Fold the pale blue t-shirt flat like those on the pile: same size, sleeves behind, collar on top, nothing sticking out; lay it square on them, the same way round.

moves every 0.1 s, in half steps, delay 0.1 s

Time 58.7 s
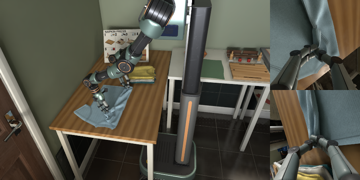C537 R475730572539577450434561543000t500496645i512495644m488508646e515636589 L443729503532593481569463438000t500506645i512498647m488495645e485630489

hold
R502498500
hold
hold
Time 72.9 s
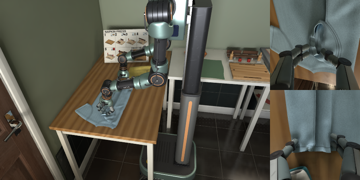C537 R467733572492598481402496520088t500445646i512549647m488551647e543643573 L441729501479596517590526464029t500524646i512478646m488477646e525643474

Rt500503500i500499500m500499500
hold
Rt500502500i500501500m500501500
R498502502t500497501i500507501m500506501
R496502502t500491500i500514500m500512500
R496502502t500490501i500514500m500512500
R500502502500498500500t500491500
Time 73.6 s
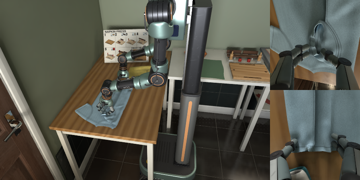C537 R466733573491598481402495520095t500442646i512554647m488556647e543643573 L441729501479596517590526464029t500524646i512478646m488477646e525643474

R500502502t500492499
hold
R500502502
R500502502
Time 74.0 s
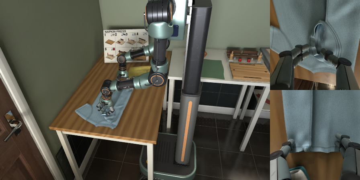C537 R465733573492598480402496520113t500433645i512563647m488563647e542643574 L441729501479596517590526464029t500524646i512478646m488477646e525643474

R498500502t500499500
R498500502500500500500
R498502502t500501500
R498500502t500503501
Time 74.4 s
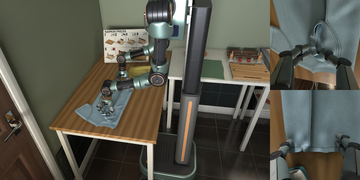C537 R465733573493598480402496520115t500431645i512563647m488563647e541643574 L441729501479596517590526464029t500524646i512478646m488477646e525643474

R498500502
R496500502t500504501
R498500500t500505501
hold
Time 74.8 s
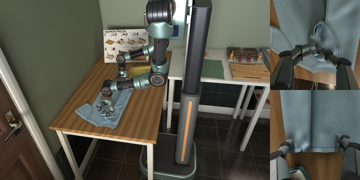C537 R464733573493598480402497520115t500431645i512563647m488563647e540642574 L441729501479596517590526464029t500524646i512478646m488477646e525643474

Rt500505501
Rt500505501
hold
Rt500505502
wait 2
Lt500494500i500504500m500504500
L502500500
Li500504500m500504500
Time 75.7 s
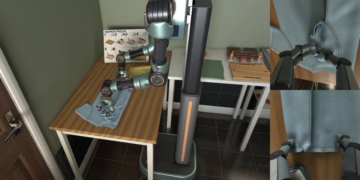C537 R464733573493598480402497520112t500435646i512563647m488563647e540642574 L441729501479596517590526464028t500523646i512478646m488478646e525643474

Lt500494500i500504500m500504500
L502498500t500494500i500504500m500504500
Lt500494500i500504500m500504500
Rt500505501 Lt500494500i500504500m500504500
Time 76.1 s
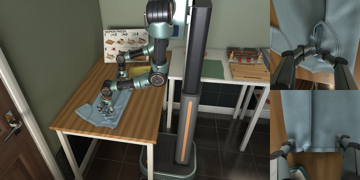C537 R464733573493598480402497520111t500435646i512563647m488563647e540642574 L441729501479596517590526464015t500515646i512483646m488483646e525643474

Lt500494500i500504500m500504500
Lt500494500i500504500m500504500
Rt500504500 Lt500494500i500505500m500505500
Lt500494500m500505500
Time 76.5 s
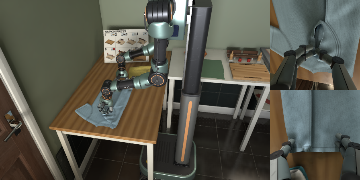C537 R464733573493598480402497520111t500436646i512563647m488563647e540642574 L441729501479596517590526464003t500508646i512488646m488487646e525643474

Lt500495500i500505500m500505500
Rt500502501 Li500505500m500505500
Rt500502501 Li500505500m500505500
Li500505500m500505500
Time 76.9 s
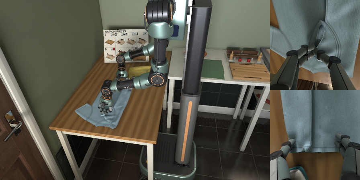C537 R464733573493598480402497520110t500436645i512563647m488563647e540642574 L441729501479596517590526464000t500503646i512493647m488493647e525643474

Li500506500m500506500
Rt500502501 Lt500496498i500502499m500502499
Rt500501501 Lt500493496i500505497m500505497
Lt500489495i500507496m500507496
hold
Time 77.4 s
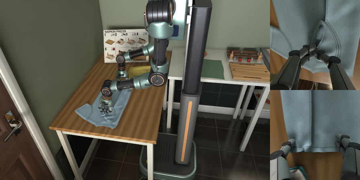C537 R464733573493598480402497520111t500436646i512563647m488563647e540642574 L441729501479596517590526464000t500503646i512495647m488495647e526643474

Rt500501500 Lm500507497
hold
L504498498
Rt500501500
L504500498
hold
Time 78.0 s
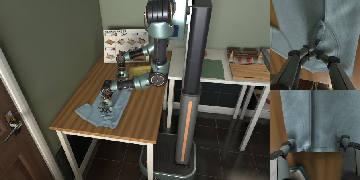C537 R464733573493598480402497520111t500435645i512563647m488563647e540642574 L442729501479596517590526464000t500502646i512495647m488496647e526643474

Rt500500501 L504500498
hold
hold
hold
hold
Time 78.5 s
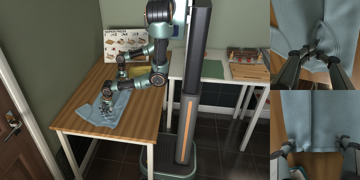C537 R464733573493598480402497520111t500435646i512563647m488563647e540642574 L442730501479596517590526464000t500502646i512495647m488496647e526643474

Rt500500499
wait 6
Rt500500501
hold
hold
L500494500498500498500
L498490502497502494500
L494486503495504491500
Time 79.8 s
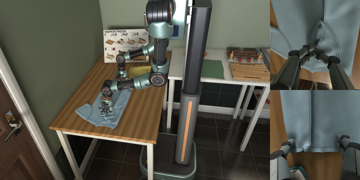C537 R464733573493598480402497520111t500435646i512563647m488563647e540642574 L442729501480597516590525464000t500502646i512495647m488496647e526643474

L492488503495506489500
L490488503495506487500
L490490503496506485500
L488490503495506487500
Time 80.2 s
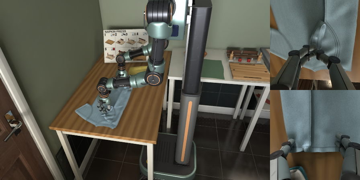C537 R464733573493598480402497520111t500435646i512563647m488563647e540642574 L440727502488598514590517460000t500502646i512495647m488496647e521643476

L485494504493508487500
L483496506493512487500t500504500i500501500m500501500
L481498510493514487500
L479500510493514487500
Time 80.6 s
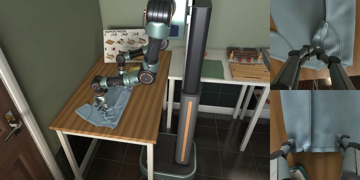C537 R464733573493598480402497520111t500435646i512563647m488563647e540642574 L437726503498599510588506453000t500504646i512495647m488496647e512642478

L479500510493512487500
L481500508493512489500t500499499
L483502508495512491500
L487506507495510493500i500501499
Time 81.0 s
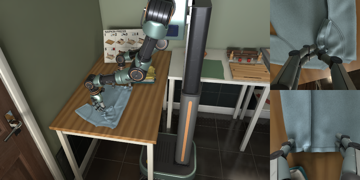C537 R464733573493598480402497520112t500435646i512563647m488563647e540642574 L433727504507600505584497445000t500505646i512496647m488496647e501639481

Rt500500499 L489508505496510496500t500498499
L491510505496508496500m500501499
L491510505496508496500i500501499
L493508505496508496500
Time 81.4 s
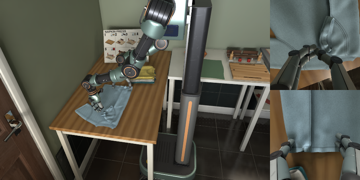C537 R464733573493598480402497520111t500435645i512563647m488563647e540642574 L430729505512599502580492440000t500505645i512496646m488496647e492635483

L496508504498506498500t500498499i500502499
Rt500500501 Lt500497499m500502500
L502500498500502500500
L502498498
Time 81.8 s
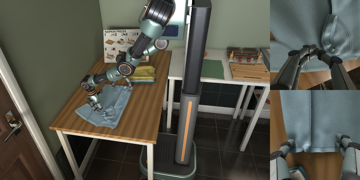C537 R464733573493598480402497520112t500434645i512563647m488563647e540642574 L429731506513599500577490437000t500505645i512496646m488496647e487632484

Lt500499499i500502500m500501499
hold
hold
Lt500498499
Lt500497499
Rt500501500
hold
Lt500498499
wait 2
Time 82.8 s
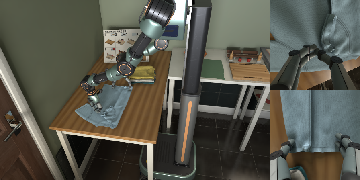C537 R464733573493598480402497520111t500435646i512563647m488563647e540642574 L429731506513599500577490437000t500505645i512496647m488496646e486632484

hold
hold
hold
hold
hold
Rt500500501
hold
hold
hold
hold
hold
hold
hold
hold
Rt500500499
hold
hold
hold
hold
hold
Rt500500501
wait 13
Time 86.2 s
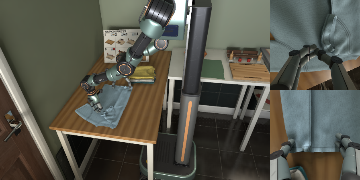C537 R464733573493598480402497520111t500435645i512563647m488563647e540642574 L429731506513599500577490437000t500505645i512496647m488496646e486632484

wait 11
Rt500500499
hold
hold
hold
Rt500500501
hold
hold
hold
hold
Rt500501500
hold
hold
hold
hold
hold
hold
hold
Rt500500501
hold
hold
hold
hold
hold
R502500500t500501500
R502496500t500509500i500492500m500492500 L502492500502498500500t500500499i500500499m500499500
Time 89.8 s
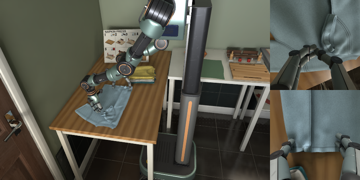C537 R464733573493598480402497520111t500435646i512563647m488563647e540642574 L429731506513599500577490437000t500505645i512496647m488496646e486632484

R502490500500502502500t500512500i500489500m500489500 L502486500502494500500t500507500i500493500m500493500
R502482498i500489500m500489500 L502480498504492502500t500513500i500487500m500487500
R502478498498504502500t500507500i500489500m500490500 L502478498504492502500t500514501i500486501m500486501
R502476500498504502500t500504500i500489500m500489500 L502476498504492500500i500490500
